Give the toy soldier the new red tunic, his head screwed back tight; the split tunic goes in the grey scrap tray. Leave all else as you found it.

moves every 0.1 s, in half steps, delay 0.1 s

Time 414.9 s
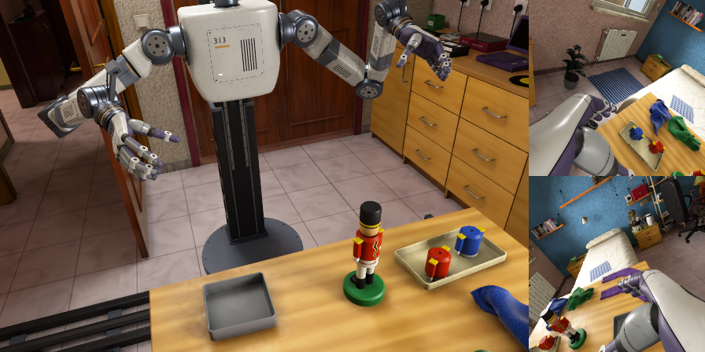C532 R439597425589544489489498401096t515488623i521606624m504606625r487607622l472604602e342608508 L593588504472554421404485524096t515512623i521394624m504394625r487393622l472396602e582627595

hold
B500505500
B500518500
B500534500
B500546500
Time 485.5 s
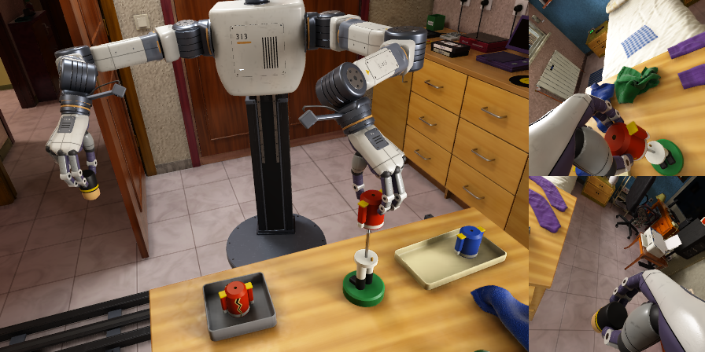C532 R387615434500600500487500401033t515523624i523570625m507571624r490543556l478542550e353577532 L540618400500600500439500579040t515481624i524426625m506426625r490458556l478459551e574571488

hold
hold
L500500500
Rt499513497i500494499m499493498 L501504498
L501508498
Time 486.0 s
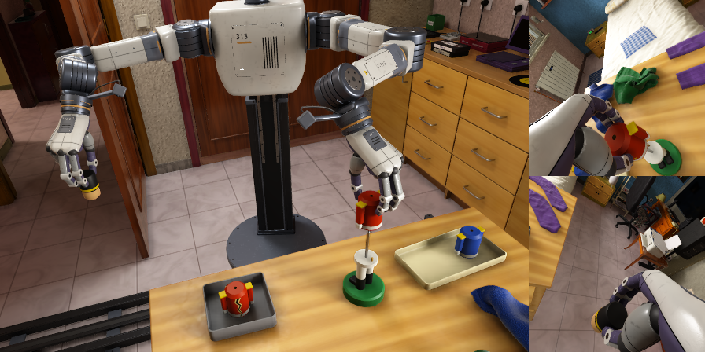C532 R388615434500600500487500401033t515523624i523570625m506571624r490543556l478542550e353577532 L539618400500600500439500579040t515481624i524426625m506426625r490458556l478459551e574571488

L503512500501502498500
L502512501
L500510500
Rt502513498 L500508500
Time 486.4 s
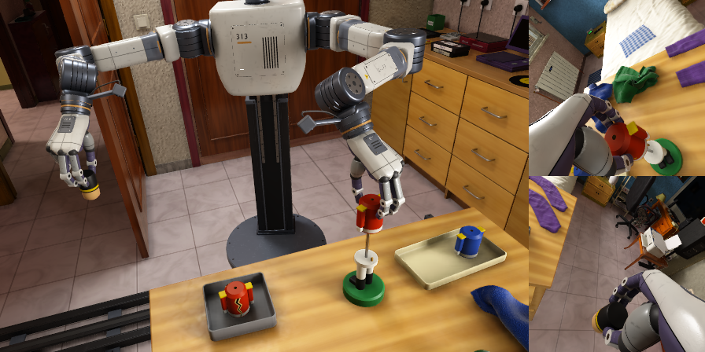C532 R388615434500600500487500401033t514523624i524570625m506571624r490543556l478542550e353578532 L540620400501600500439500580040t515481624i524426625m506426625r490458556l478459551e574572488

L500506500
L500506500
L500508500
L500508500
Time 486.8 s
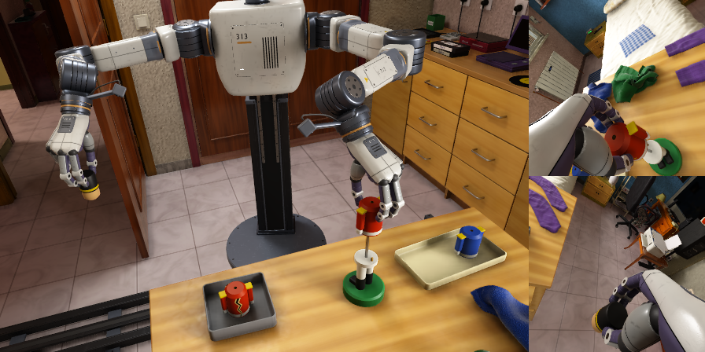C532 R388615434500600500487500401033t515523624i524570625m506571624r490543556l478542550e353577532 L540622400501600500439500580040t515481624i524426625m506426625r490458556l478459551e574573488

hold
hold
L500502500
L500522500
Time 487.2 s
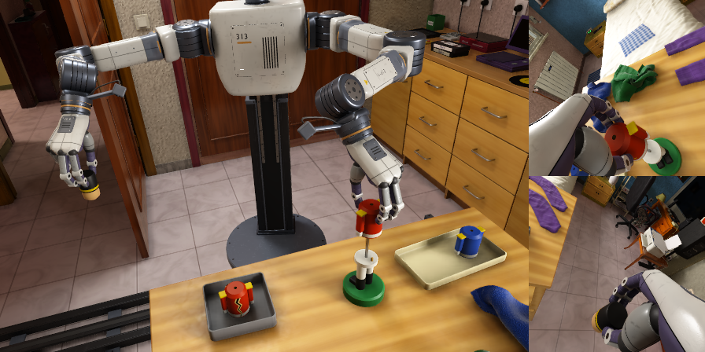C532 R388615434500600500487500401033t515523624i524570625m506571624r490543556l478542550e353577532 L540623400501600500439500580040t515481624i524426625m506426625r490458556l478459551e574574488

L500546500
L502562501e498522499
L500564500
L500552500
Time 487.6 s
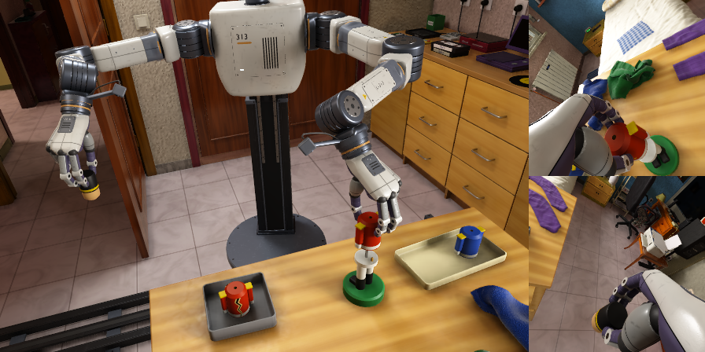C532 R388615434500600500487500401033t515523624i524570625m506571624r490543556l478542550e353578532 L540632400501600500439500580040t515481624i524426625m506426625r490458556l478459551e574577488

L500536500
L502526501
L500520500
L500512500
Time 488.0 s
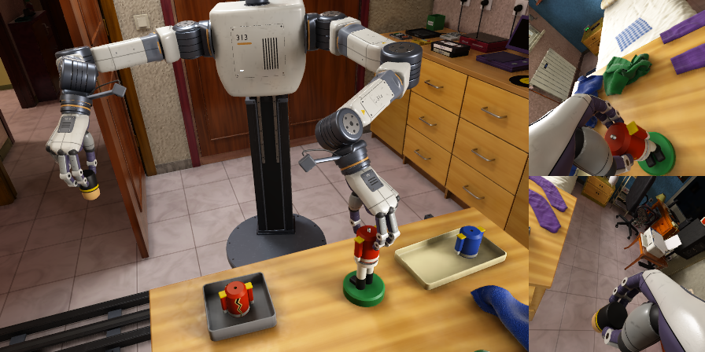C532 R388615434500600500487500401033t515523624i524570625m506571624r490543556l478542550e353578532 L540640400501600500439500580040t515481624i524426625m506426625r490458556l478459551e573581488

Lt501471492m500514495r500499500
hold
hold
Lt501485497i499508499m500507498
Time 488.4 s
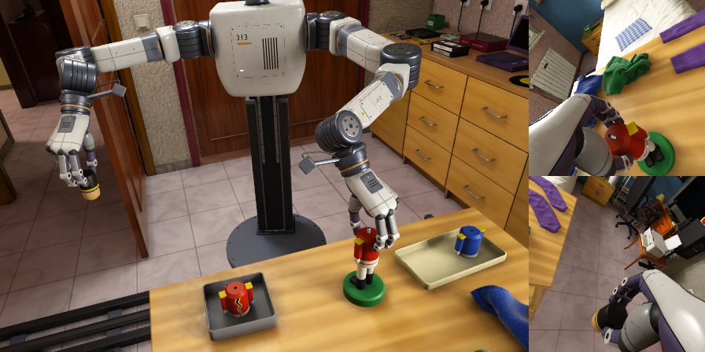C532 R388615435500600500487500401033t515523624i524570625m506571624r490543556l478542550e353578532 L540640400501600500439500580040t515481624i524426625m506426625r490457556l478459551e573582488

Lt501500500i500499500m500501500r500501500
Lt501502500i500498500m500498500
Lt500504500i500496500m500496500
Lt500507500i500493500m500493500r500501502l500501501
L500502500t500505500m500494500r500501504l501502505
Lt500502500i500497500m500497500l500501504
